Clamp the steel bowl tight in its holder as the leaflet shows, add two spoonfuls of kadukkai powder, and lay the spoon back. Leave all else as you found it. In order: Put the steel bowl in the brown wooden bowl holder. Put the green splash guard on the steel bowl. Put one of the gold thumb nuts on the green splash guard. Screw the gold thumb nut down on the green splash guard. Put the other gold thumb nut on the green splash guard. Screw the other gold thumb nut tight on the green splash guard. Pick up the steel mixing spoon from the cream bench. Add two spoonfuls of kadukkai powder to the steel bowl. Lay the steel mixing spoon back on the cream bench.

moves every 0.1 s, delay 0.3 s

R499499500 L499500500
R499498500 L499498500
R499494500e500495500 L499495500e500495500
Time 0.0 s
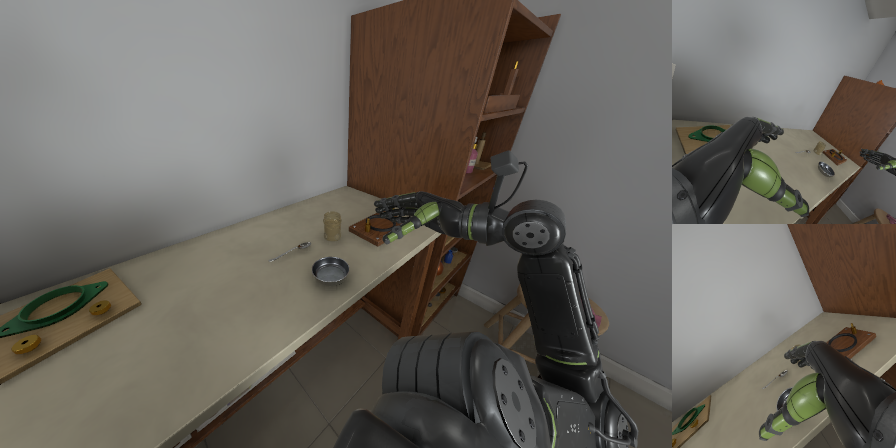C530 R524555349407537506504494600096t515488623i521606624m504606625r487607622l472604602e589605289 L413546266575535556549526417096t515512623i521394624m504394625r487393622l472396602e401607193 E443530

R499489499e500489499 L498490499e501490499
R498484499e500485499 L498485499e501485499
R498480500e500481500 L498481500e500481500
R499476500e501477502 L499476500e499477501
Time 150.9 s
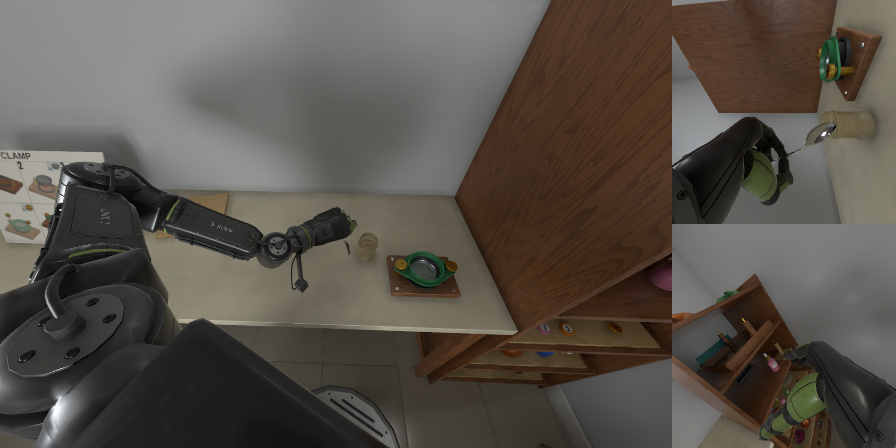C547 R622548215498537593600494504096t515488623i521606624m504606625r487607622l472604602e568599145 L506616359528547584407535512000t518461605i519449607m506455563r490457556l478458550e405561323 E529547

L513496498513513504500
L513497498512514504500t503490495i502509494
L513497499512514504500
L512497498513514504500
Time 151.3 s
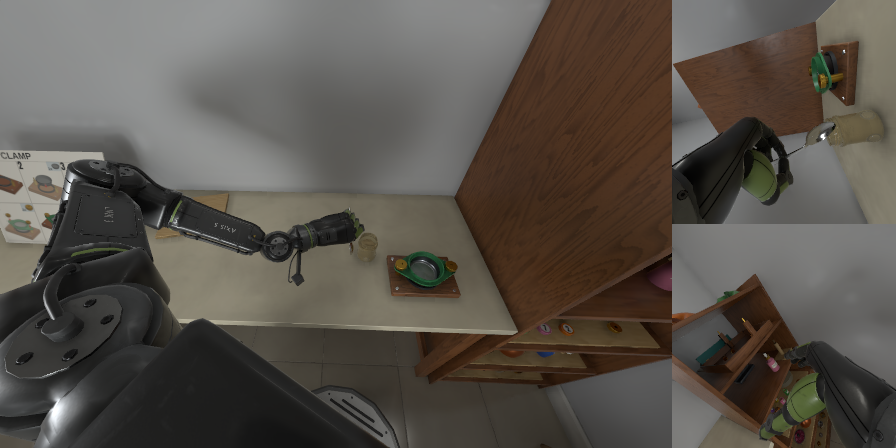C547 R622548215498537593600494504096t515488623i521606624m504606625r487607622l472604602e568599145 L512614357543532584410524536000t518461605i519449607m506455563r490457556l478458550e406562324 E529547

L512496498513514505500
L513496499512513505500e509494507
L513496499512513504500e512491509
L513496498512514504500
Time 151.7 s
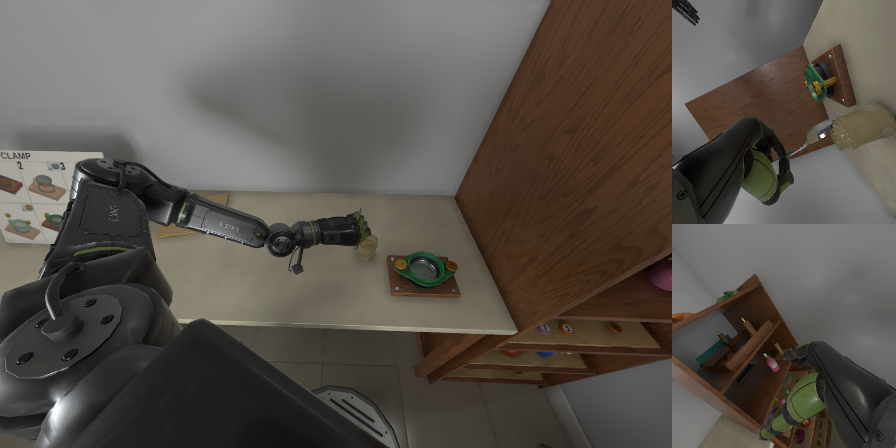C547 R622548215498537593600494504096t515488623i521606624m504606625r487607622l472604602e568599145 L518613356558520579419510557000t518461606i519449607m506455563r490457556l478458550e408561326 E529547

L513496499512514504500e512493508
L513496499513514504500e513494508
L513496499513514505500e515489509
L513495499512513505500
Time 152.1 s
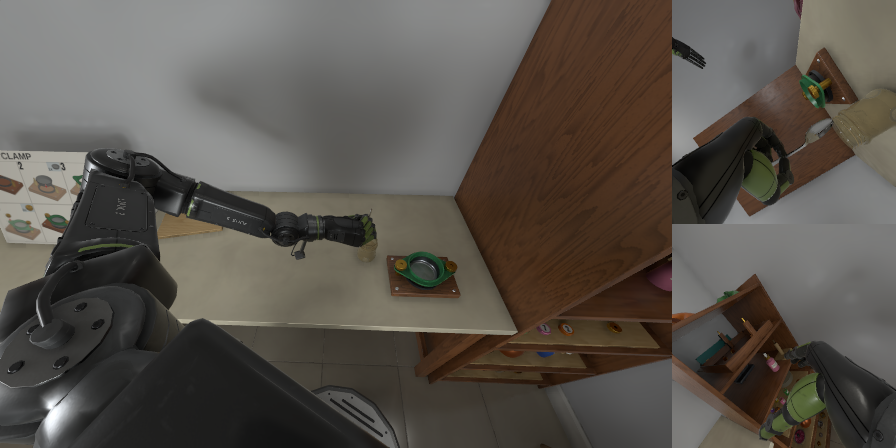C547 R622549215499537593600494504096t515488623i521606624m504606625r487607622l472604602e567599145 L523611355570511570430495571000t518461606i519449607m506455563r490457556l478458550e412559329 E529547

L513496499511513504500
L510497499510511503500
L507497500507507503500
L504498500504504501500
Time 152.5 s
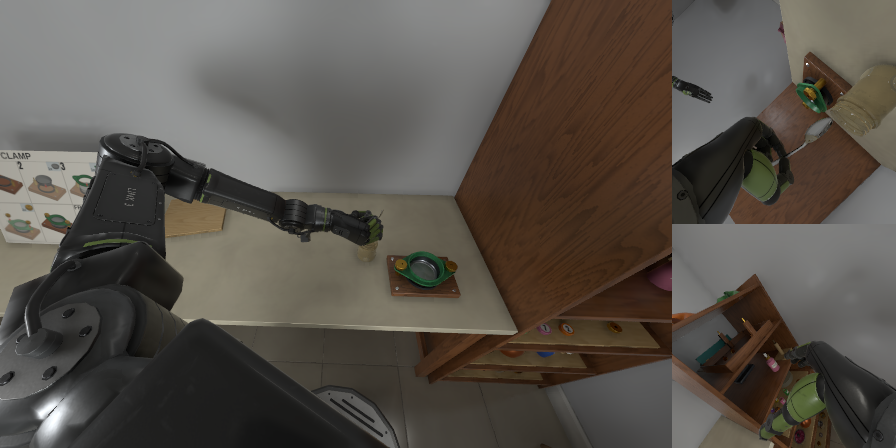C547 R622548215499537593600494504096t515488623i521606624m504606625r487607622l472604602e567599145 L530609354584504554448474582000t518461606i519449607m506455563r490457556l478458550e420552333 E529547

hold
L499499500500500500500
hold
L500500500
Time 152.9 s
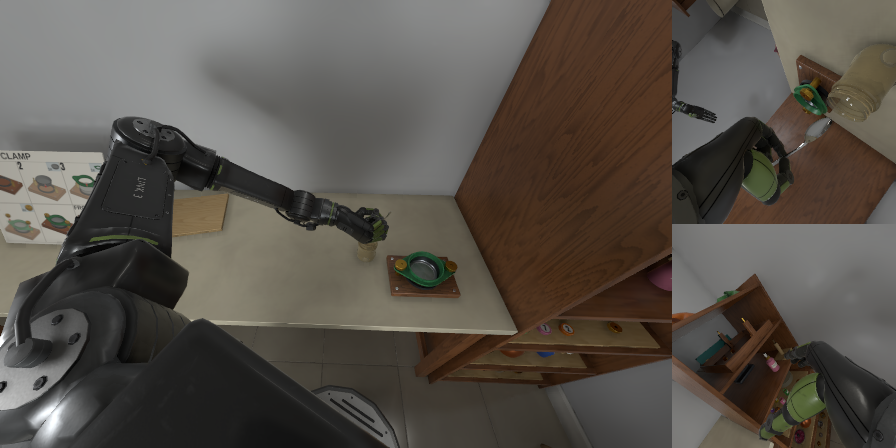C547 R622549215498537593600494504096t515488623i521606624m504606625r487607622l472604602e567599145 L533608353589501546457465584000t519461606i519449607m506455563r490457556l478458550e424550335 E529547

L500503499502499502500
L500506499505498504500
L499509500504497503500
L498513501
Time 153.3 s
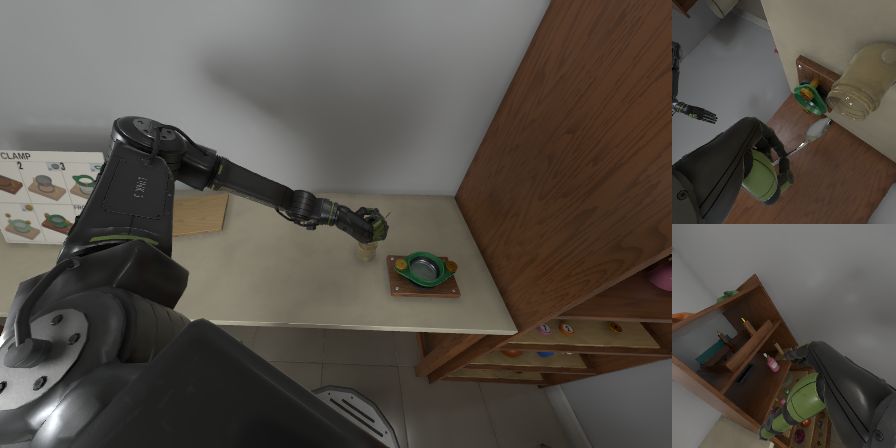C547 R622549215498537593600494504096t515488623i521606624m504606625r487607622l472604602e567599145 L533608353589502546457465583000t519461606i519449607m506455563r490457556l478458550e424550335 E529547

L498516502499499498500
L498517503497500497500
L498519502496500497500
L499519501497500498500
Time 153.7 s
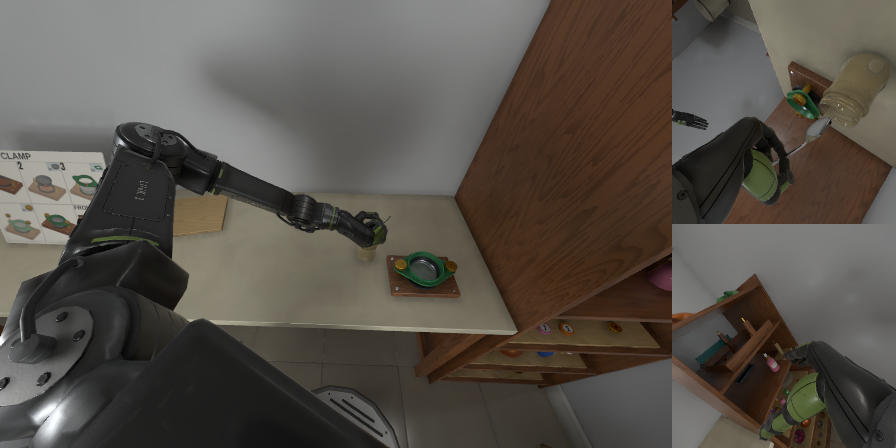C547 R622549215498537593600494504096t515488623i521606624m504606625r487607622l472604602e567599145 L533612353587503549456460580000t519461606i519449607m506455563r490457556l478458550e423552335 E529547

L499520500
L500519499502500501500
L500516499504500503500
L500511499505500505500
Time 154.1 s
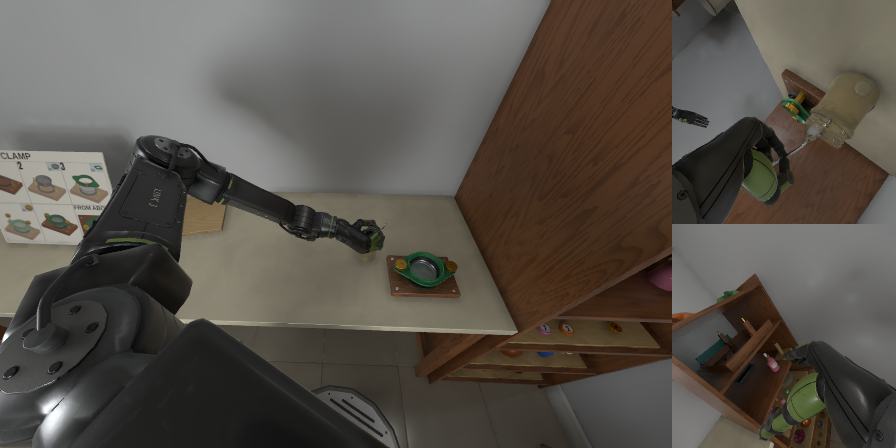C547 R622549215498537593600494504096t515488623i521606624m504606625r487607622l472604602e567599145 L532620354587501549455465582000t519461606i519449607m506455563r490457556l478458550e426558335 E529547

L500507499506500505500
L500504499506500505500
L500504500506499505500
L500503500506500505500
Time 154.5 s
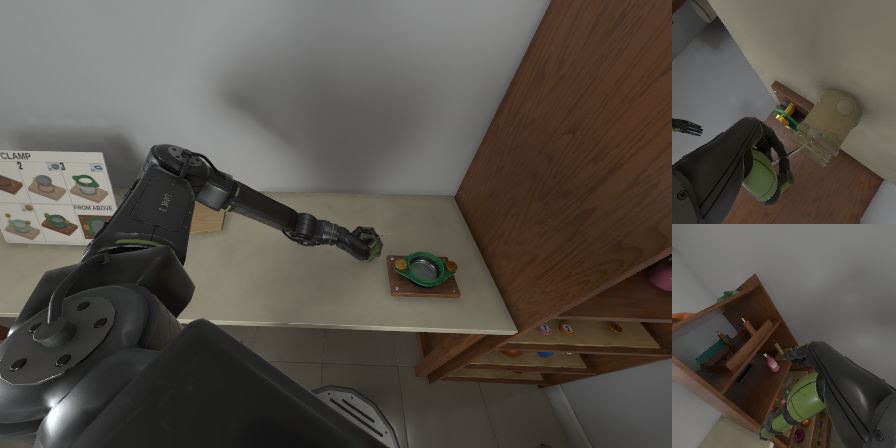C547 R622549215498537593600494504096t515488623i521606624m504606625r487607622l472604602e567599145 L532628354587503549456459580000t518461606i519449607m506455563r490457556l478458550e428562336 E529547

L500502499506500506500
L501501499507500506500
L501500499507500505500
L501500498506500505500
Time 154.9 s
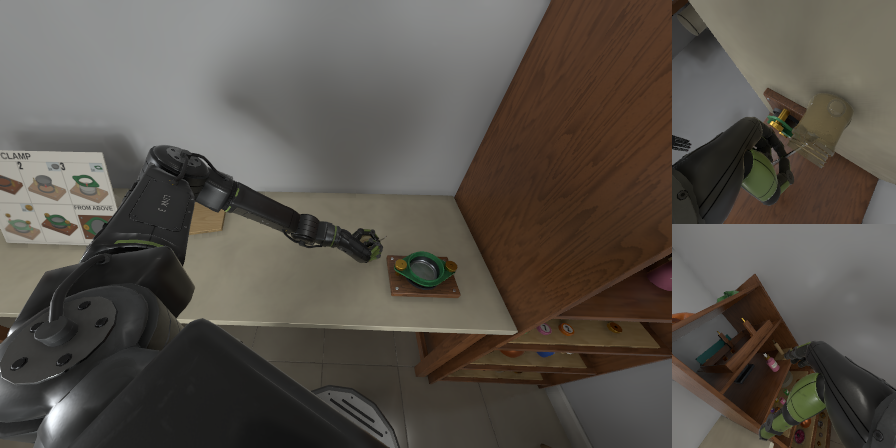C547 R622549215498537593600494504096t515488623i521606624m504606625r487607622l472604602e567599145 L533630354587505549460448576000t519461606i519449607m506455563r490457556l478458550e427562336 E529547

L501500498506500505500
L502500498506500505500
L502500498506500505500
L502499497506500505500
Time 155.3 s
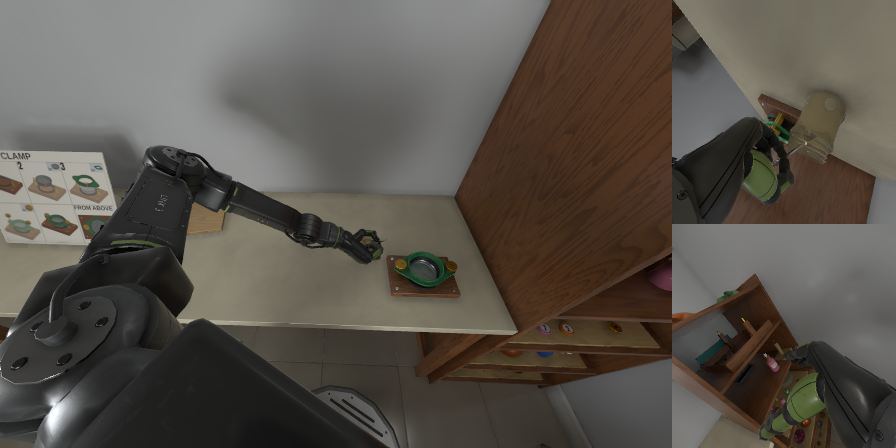C547 R622549215498537593600494504096t515488623i521606624m504606625r487607622l472604602e567599145 L533630353586507550464438570000t519461606i519449607m506455563r490457556l478458550e426563335 E529547

L502499496506500505500
L502498497506500505500
L502497497506500505500
L503497497506500506500
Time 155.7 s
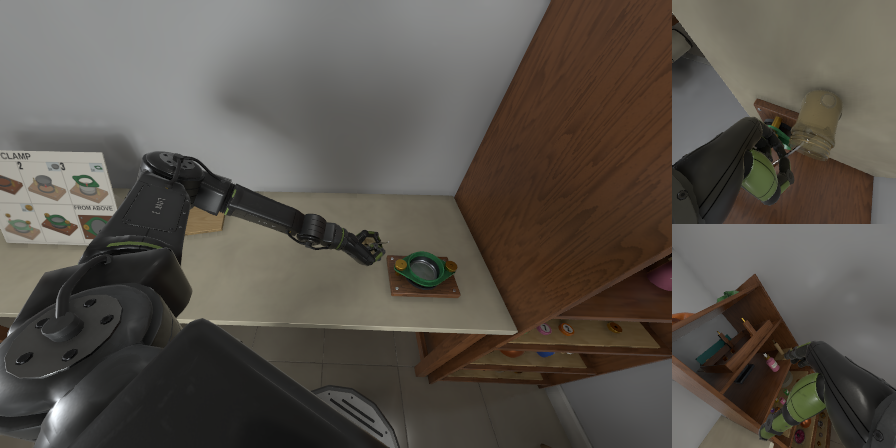C547 R622549215498537593600494504096t515488623i521606624m504606625r487607622l472604602e567599145 L534630352586508550469430564000t519461606i519449607m506455563r490457556l478458550e425565334 E529547

L503497496506500506500
L503497496507500505500
L503497497507499505500
L503497497506499505500
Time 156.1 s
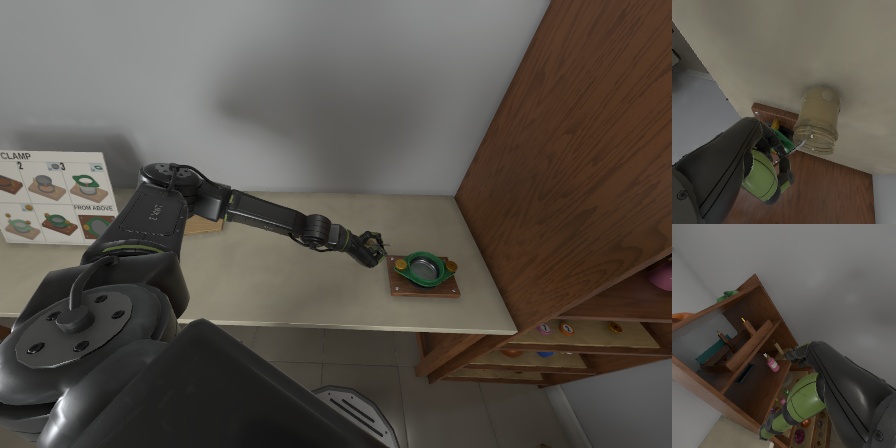C547 R622549215498537593600494504096t515488623i521606624m504606625r487607622l472604602e567599145 L535630350585511551476421557000t519461606i519449607m506455563r490457556l478458550e423570333 E529547

L503497497506500505500
L502497497506500505500
L502496496506500505500
L502496497506500505500
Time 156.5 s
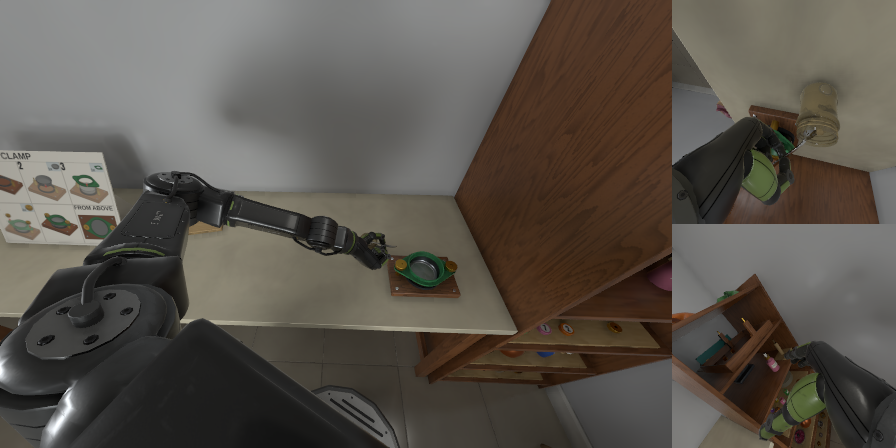C547 R622549215498537593600494504096t515488623i521606624m504606625r487607622l472604602e567599145 L537629349584512553482415549000t519461606i519449607m506455563r490457556l478458550e424573332 E529547

L503496497506500505500
L503495497507500505500
L502492498506500505500
L501489498505500505500
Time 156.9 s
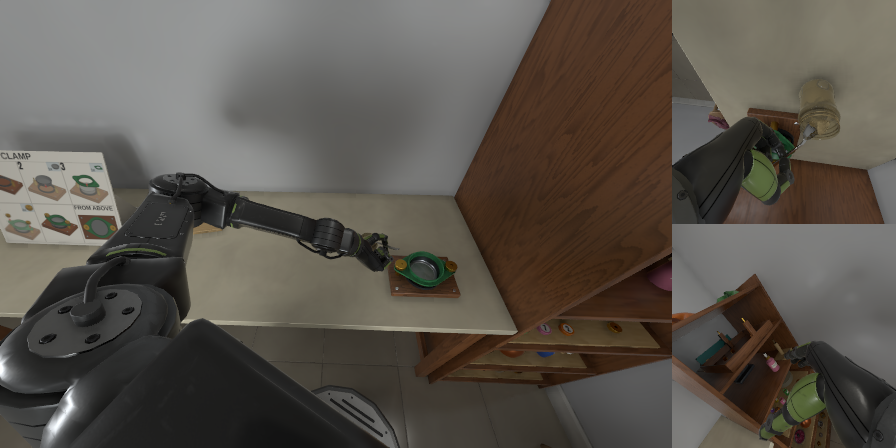C547 R622549215498537593600494504096t515488623i521606624m504606625r487607622l472604602e567599145 L538628347583513554488409540000t519461606i519449607m506455563r490457556l478458550e426574333 E529547

L501487499505500504500
L501487499504500503500
L500490500
L499496500501500501500
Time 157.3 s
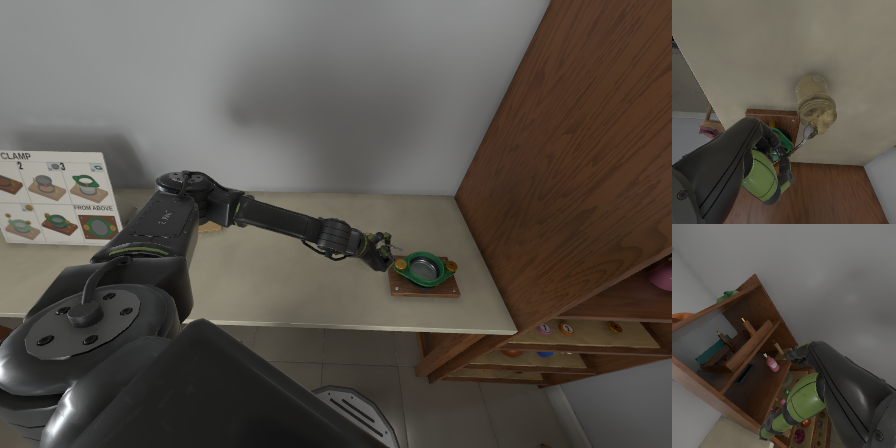C547 R622549215498537593600494504096t515488623i521606624m504606625r487607622l472604602e567599145 L538624346582515555495405532000t519461606i519449607m506455563r490457556l478458550e429573334 E529547

hold
hold
hold
hold
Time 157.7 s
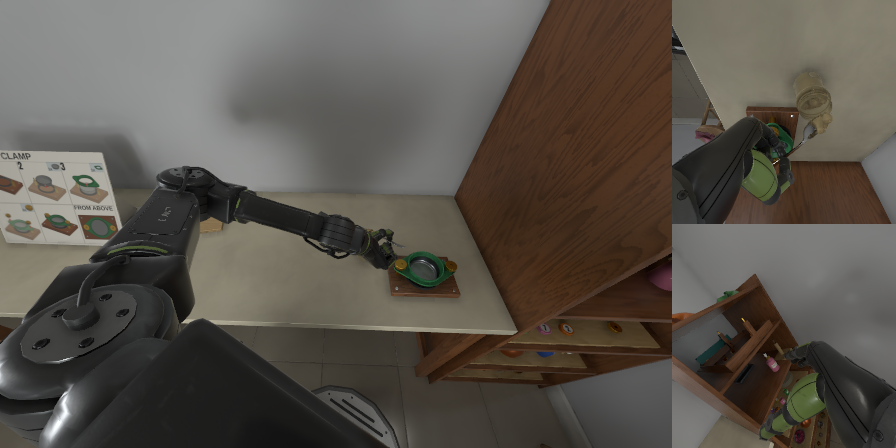C547 R622549215498537593600494504096t515488623i521606624m504606625r487607622l472604602e567599145 L538621346582515555498404529000t519461606i519449607m506455563r490457556l478458550e429572335 E529547

L510499494502501500500e512502503
L520499488504501502500e524505506
L526498485504502502500e533506506
L528499484504502502500e533507505
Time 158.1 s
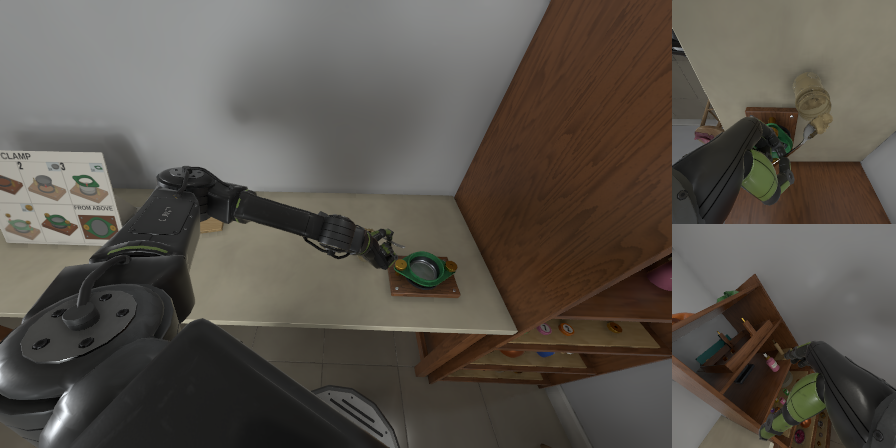C547 R622549215498537593600494504096t515488623i521606624m504606625r487607622l472604602e567599145 L539621346582515555498404529000t519461606i519449607m506455563r490457556l478458550e431572335 E529547

L528500484e533509503
L527501484501501500500e532509501
L527502484499501499500e530508500
L527503485498500499500e530509498
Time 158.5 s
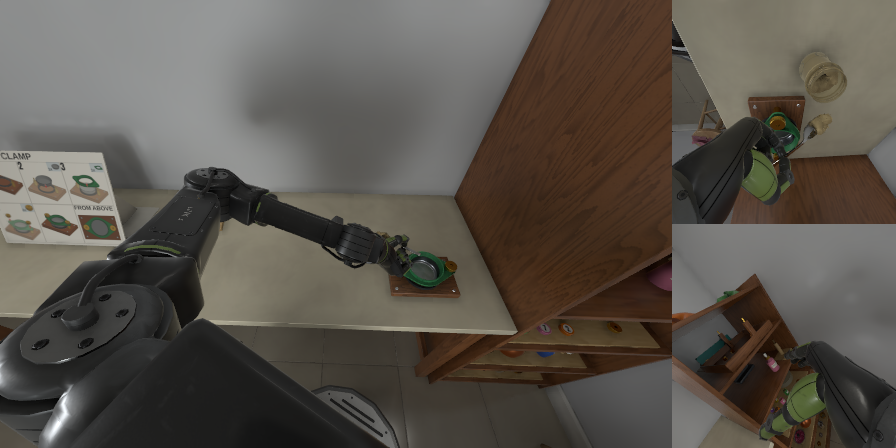C547 R622549215498537593600494504096t515488623i521606624m504606625r487607622l472604602e567599145 L550621339583514554501403523000t519461606i519449607m506455563r490457556l478458550e445575337 E529547

L527502485498500498500e529509497
L526502485498500498500e529509495
L526503484e529509494
L526502484498500498500e528507493
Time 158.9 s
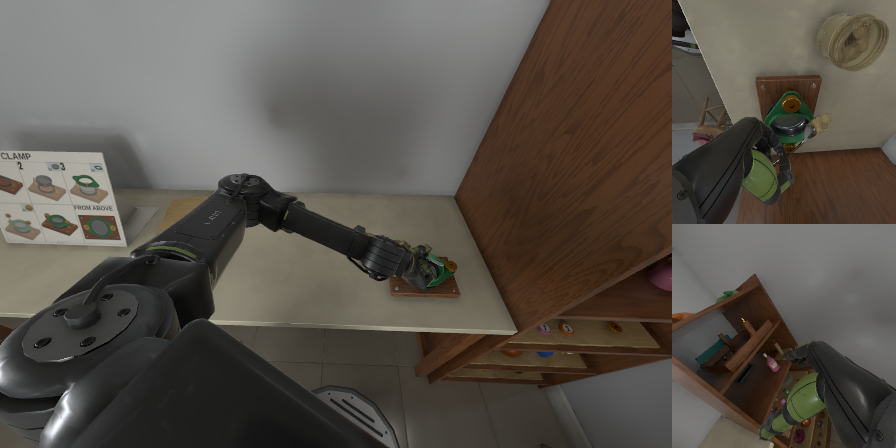C547 R622549215498537593600494504096t515488623i521606624m504606625r487607622l472604602e567599145 L562622333584514553500403524000t519461606i519449607m506455563r490457556l478458550e457579337 E529547

L525502485497500497500
L523500487495500496500
L513499493493500494500
L503497499491501492500
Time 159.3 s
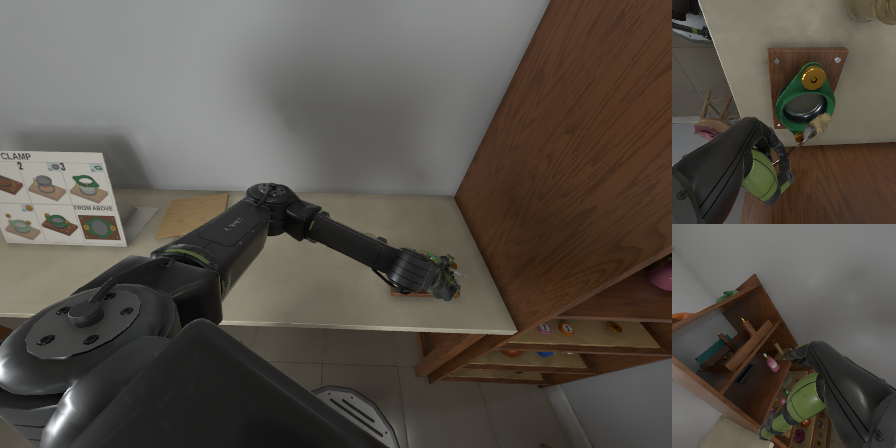C547 R622549215498537593600494504096t515488623i521606624m504606625r487607622l472604602e567599145 L574623326584513553498404527000t519461606i519449607m506455563r490457556l478458550e469583334 E529547

L497496503490501492500
L496495503490500492500
L496497503490500491500
L496497504490501491500
